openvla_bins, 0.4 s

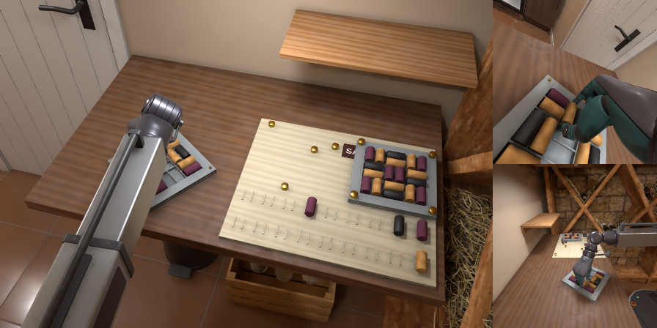R -260 -33 1136, 0 66 75, -63 -59 51, 24, tips 14 14 122, 15 73 123, 7 33 70, -8 29 65, -17 31 57. Base. Camera 1725, 0 -66 -75

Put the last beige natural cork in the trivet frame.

130 118 115 128 128 128 111 128 121 128 128 139 128 128 129 135 127 129 137 127 128 136 128 128 128
